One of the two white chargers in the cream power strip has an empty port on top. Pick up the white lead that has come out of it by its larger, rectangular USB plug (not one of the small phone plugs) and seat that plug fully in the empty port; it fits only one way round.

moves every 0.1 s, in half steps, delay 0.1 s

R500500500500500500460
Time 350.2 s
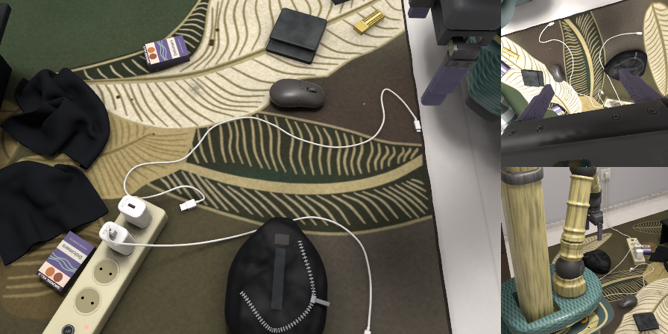C565 R545606334500600500497500400110e585496378

R486508498500498500460
R462524495500496502460
R438540495500494504460
R420552493500492506478
R412562490500490508500
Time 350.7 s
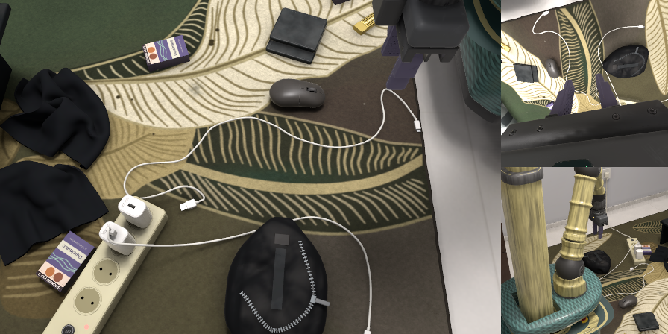C565 R533614333498600500501500400035e574502373

R410566490500490510500
R412566490498488510500
R412568490498486510500
R414570490498486512500
R418572489498484514500
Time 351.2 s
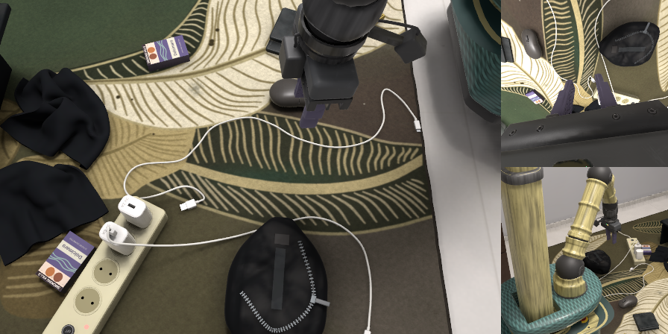C565 R509632331490599499512500401035e556517366

R418574491498484514500
R420576491498484512500
R424578489496484514500
R426582489496482514500
R432586491496482514500
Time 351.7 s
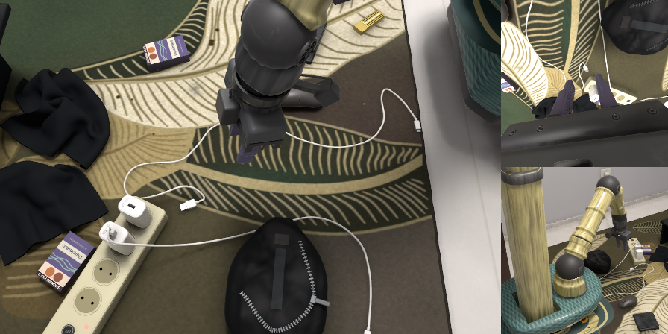C565 R488654328479598494528500404035e541536361

R438590493496484512500
R452582493496488510500
R468568495498492506500
R482548496498496504500
R492536498
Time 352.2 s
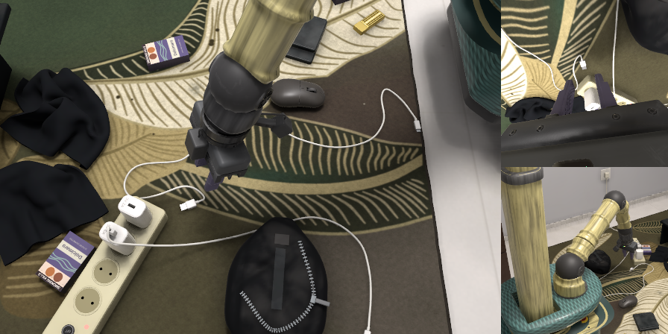C565 R476674327473596490537500407035e532555359

R498520500
R500508500
hold
hold
R498502500
R488516498
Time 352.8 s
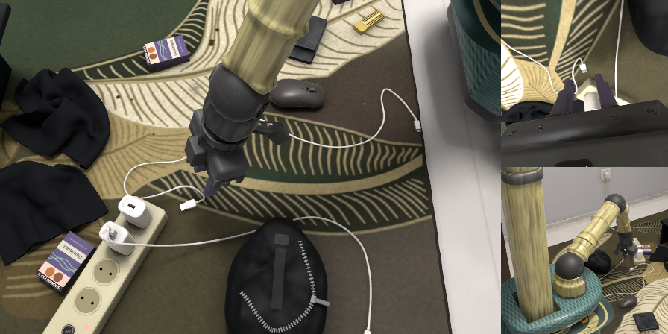C565 R476677327473596489537500407035e531558358

R476532498
R472544497
R472548497
R480542496
R490530498500498502500
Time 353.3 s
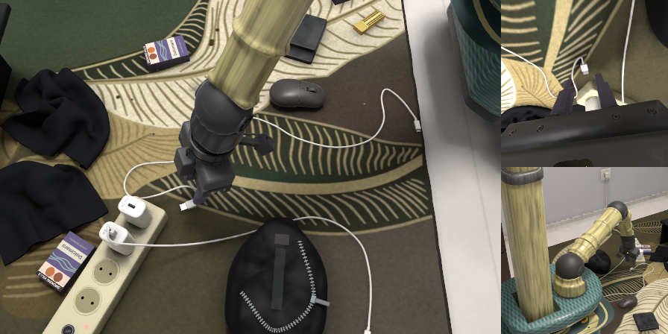C565 R470687326473596489537500407035e527571359

R496514500
hold
hold
hold
R502514500498502498500
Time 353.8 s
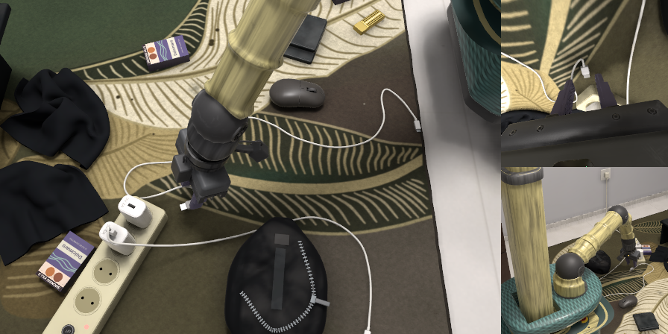C565 R469689326472595489538500407035e527573359

R504528500
R504532502
R500524500
R500522500
R500514500
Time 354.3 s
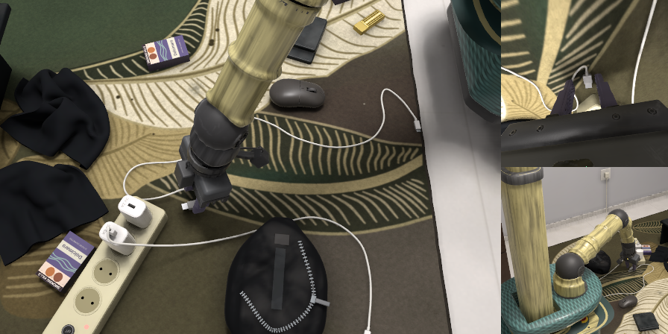C565 R470697326473596489537499407035e527579358

R500506500
R500502500
hold
R500500500500500500465
hold
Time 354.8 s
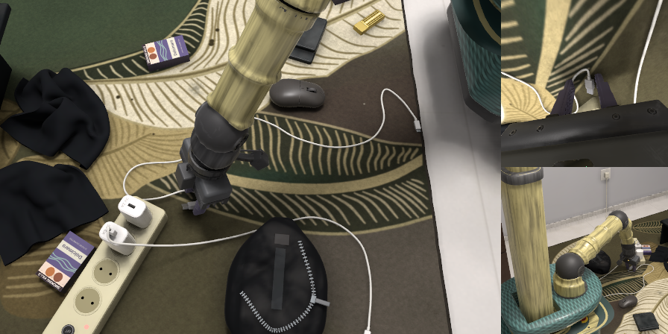C565 R470698326473596489537499407023e527580358

hold
hold
hold
hold
R504490496500498500500
R504470496502494502500
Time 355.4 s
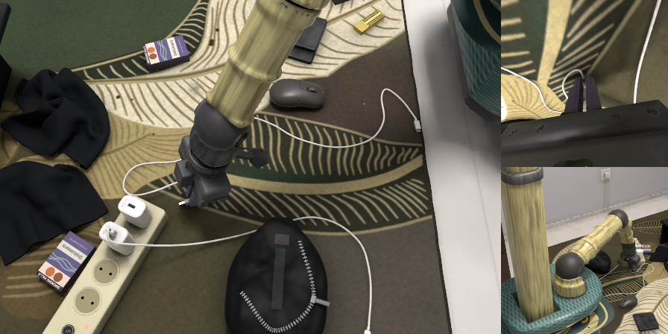C565 R469696327472596489537500407006e527578358

R498452500508484506500
R498452504514474512500
R498458506518470514500
R496464506518470514500
R496470506518470514500
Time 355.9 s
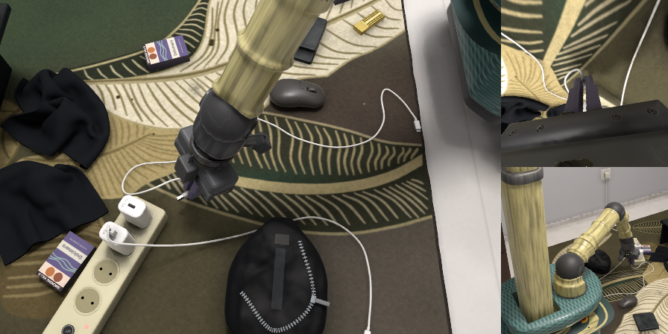C565 R469685327466594493554513417006e531567353

R498472504520472514500
R498476506520472512500
R496478506520472512500
R496482506522472512500
R496482504524472512500
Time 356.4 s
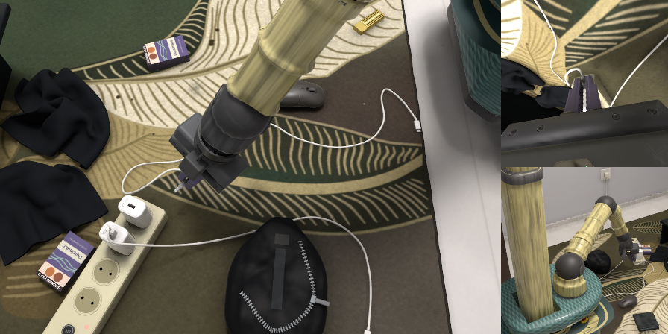C565 R468679329456590499571534438006e539563343

R494482504524472512500
R496482504524472510500
R496484504524472510500
R494486504524472510500
R496488504524474510500
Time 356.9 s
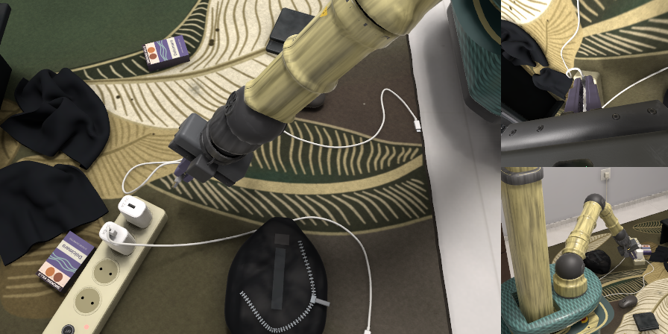C565 R467674330446584505579552469006e547563333

R496488504526476510500
R496486502526476508500
R494486502528474509500
R494490504528476509500
R496492502528476509500
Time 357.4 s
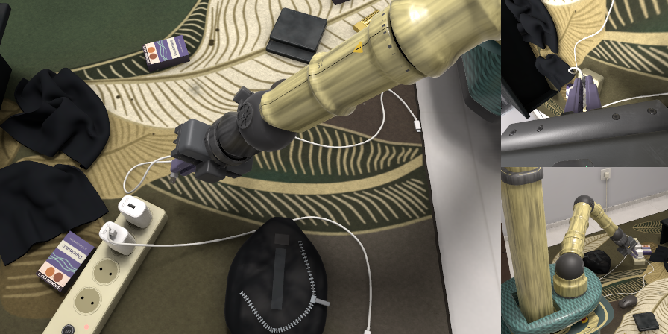C565 R465671331438578511578562502006e556568323

R496490502528476509500
R496490502530478507500
R494490500530478507500
R494492500530478507500
R494494500530480507500
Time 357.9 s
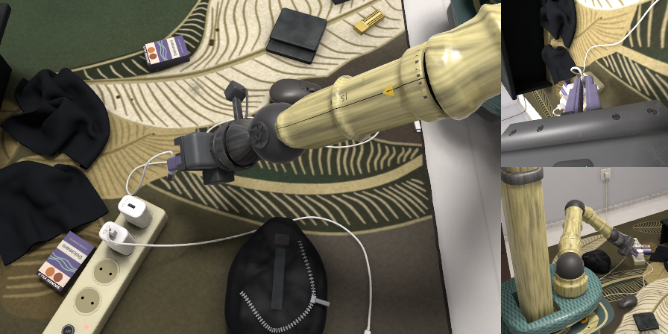C565 R464668331430570517570562535006e564575317

R494494500532480507500
R494494498532480505500
R494496496532480505500e508516494
R494496496532482505500
R492498496532482505500
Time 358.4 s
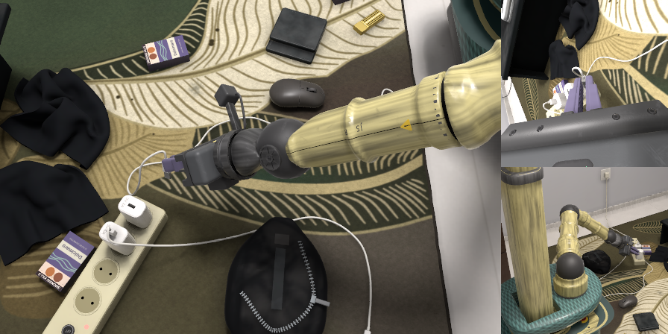C565 R463667330424560523558549565006e567581314

R490500494534482505500
R490502492532484503500
R490504494526488502500
R490504494518492502500
R494504496510496500500
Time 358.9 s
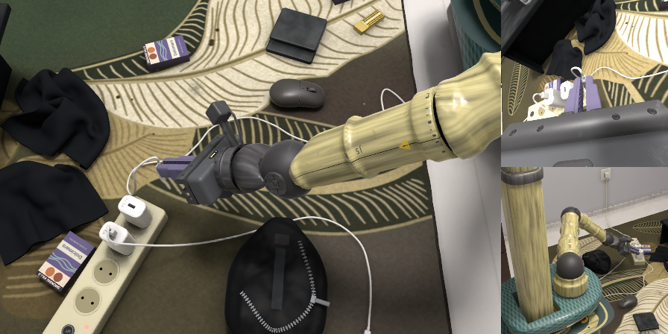C565 R460668329419551528547530583006e566584315

hold
hold
R500498500
R498498498
R488498490500498500500
R478498480
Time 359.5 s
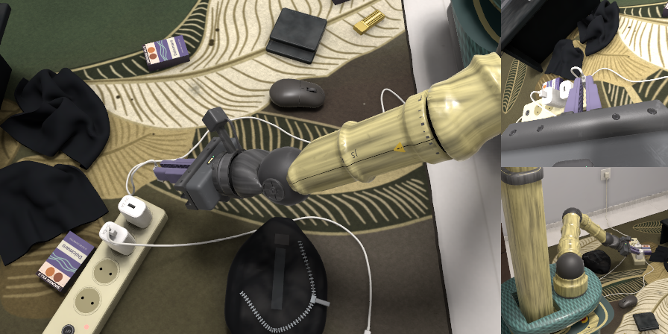C565 R459668327419551528546527584006e564584316

R470496473
R467496471
R468496475
R474500480498498500500
R480502484
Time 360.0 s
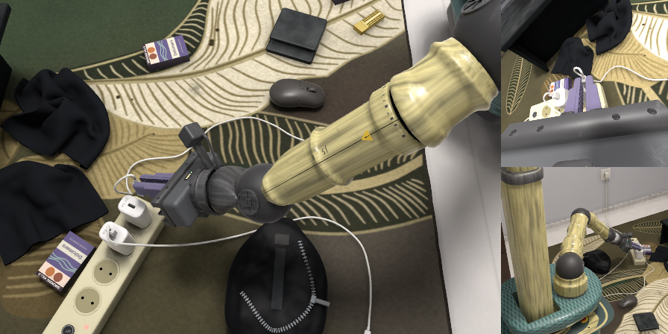C565 R451667321419551528546527584006e555585322

R488504488
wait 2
R500500500
hold
R500500500
R498506492
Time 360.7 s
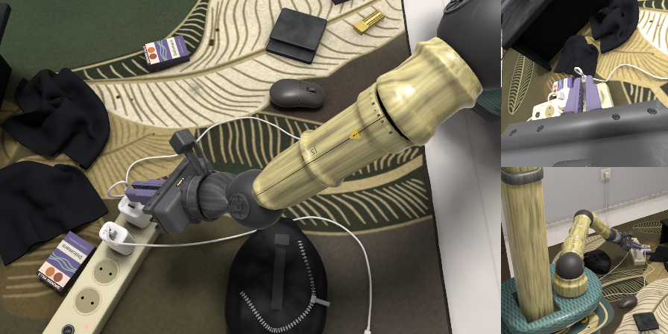C565 R449668320419551527546528585006e553587324

R496510486502500500500
R496512492
R494508498
R494510500
R496514500
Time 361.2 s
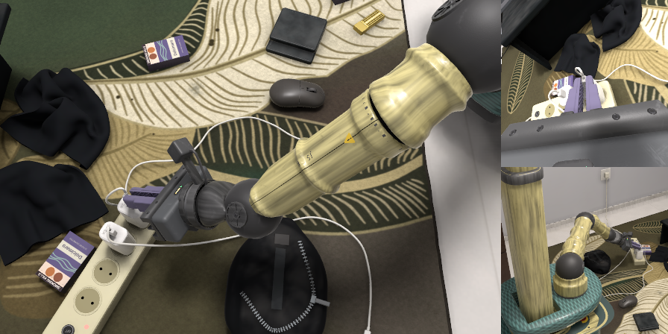C565 R448669318418550528546527585006e552590325

R498514500
hold
hold
R502510502
R504506506
R504506508
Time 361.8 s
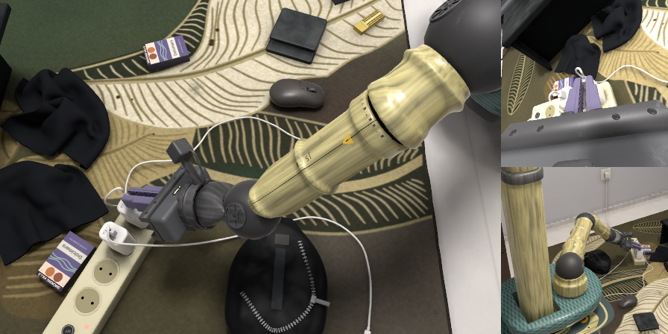C565 R448669318418550528545527585006e552590325

R502506508
R500506508506500498500
R498508506512502500500
R498504500520502504500
R500504498528500505500
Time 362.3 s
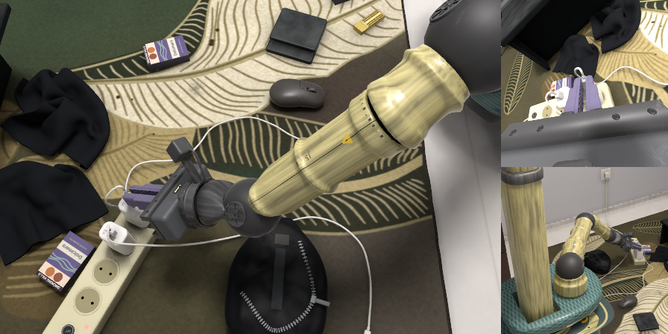C565 R447670319418549530546523586006e551593325

R502506496532500505500
R502508496530500505500
R502508496524500504500
R502508498520500502500
R502508500
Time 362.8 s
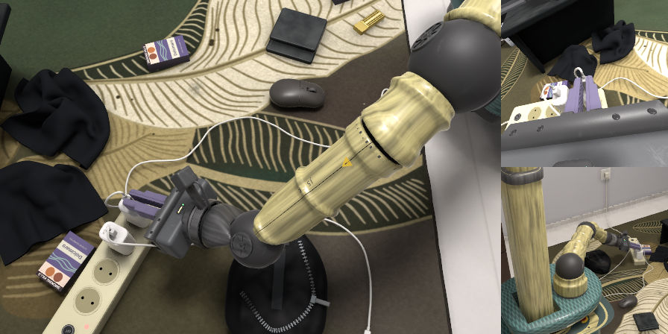C565 R448670317416535541545503589006e552606328

hold
hold
R500512502
R500518500
R500522502500500498500
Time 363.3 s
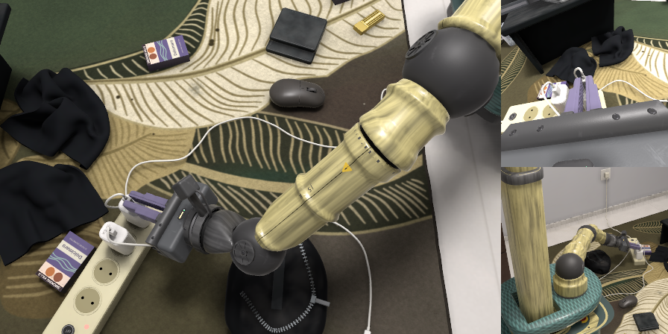C565 R448671317416533542545500589006e551608328

R502524502
R502524504
R502526504
hold
hold
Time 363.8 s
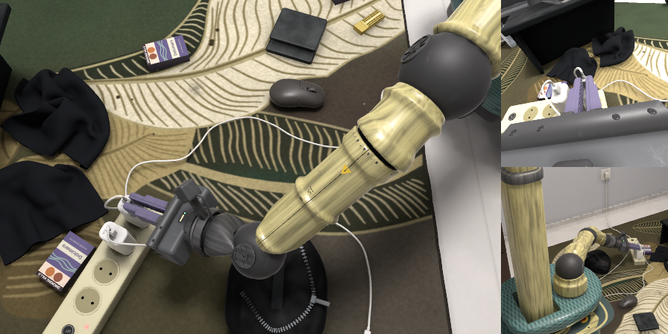C565 R448672316415532543545500589007e551611329

hold
R500510502
R500504500
R500500500
R500498500
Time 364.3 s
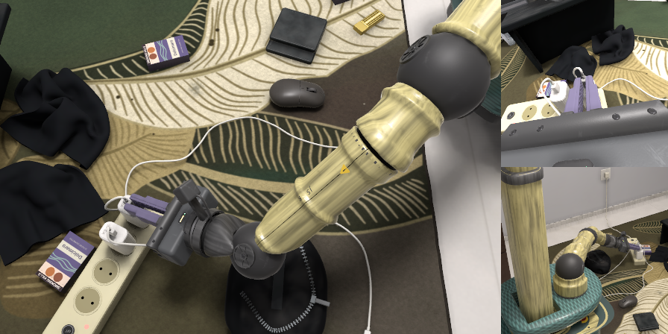C565 R448672316416533543545500589006e551610329

hold
hold
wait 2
R500496500
hold
hold
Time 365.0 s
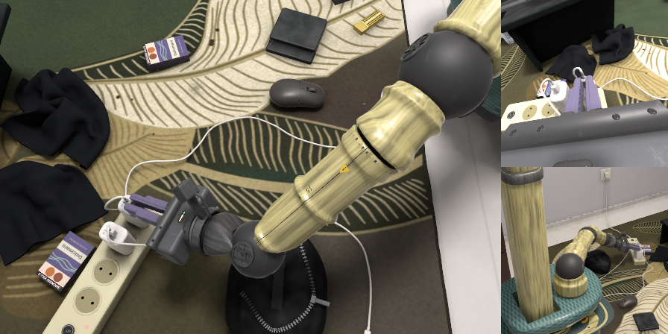C565 R448672316416534542545500589006e551609329

hold
R500498500
R500500500500500500518
hold
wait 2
R502500498
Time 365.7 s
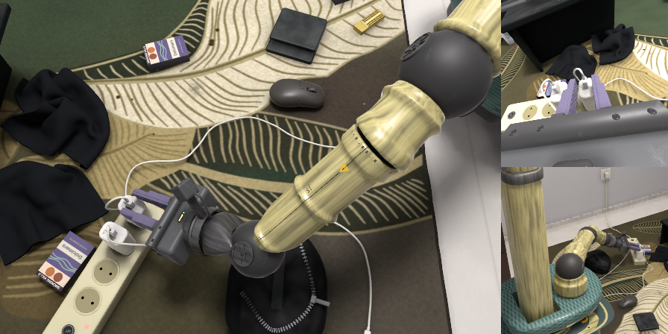C565 R448672316416534542545500589024e551609329

R510496494
R522490488
R538480481
R550470475
R554462473
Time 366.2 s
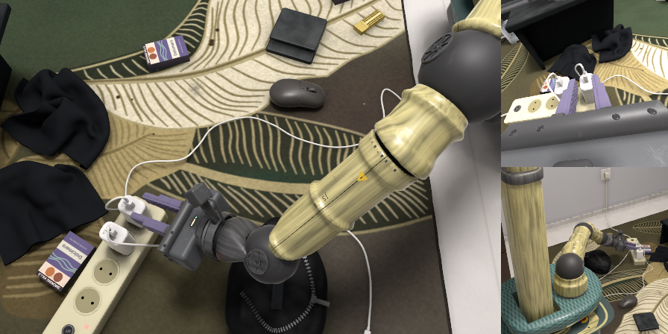C565 R455668312416534542545500590024e557601322

R550456477
R536458483
R524462488
R512478496
R504492498
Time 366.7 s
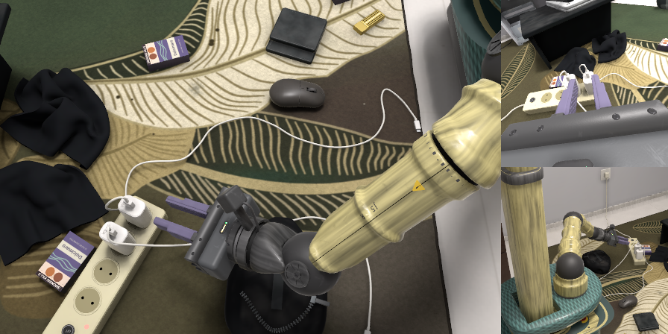C565 R464659308416534542545500589024e565588316

hold
hold
hold
hold
hold
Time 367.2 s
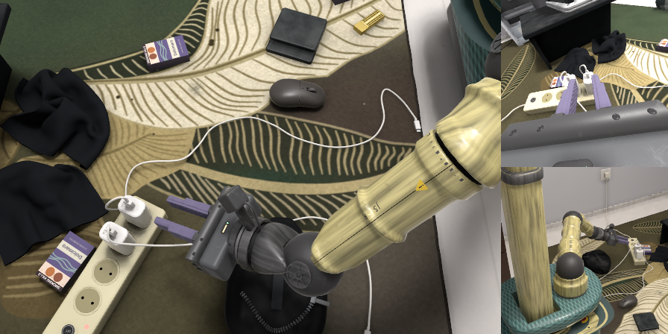C565 R464659308416534542545500589024e564589316

hold
hold
hold
hold
hold
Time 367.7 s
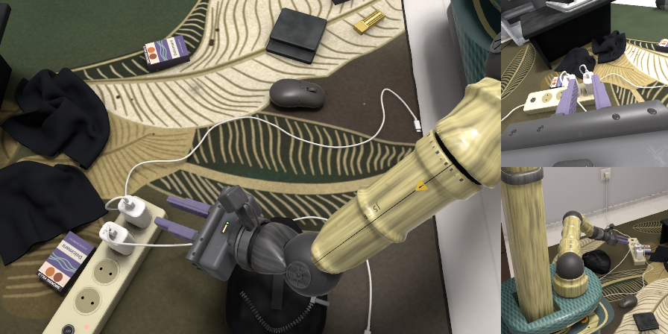C565 R464659308416534542545500589024e564589316

done
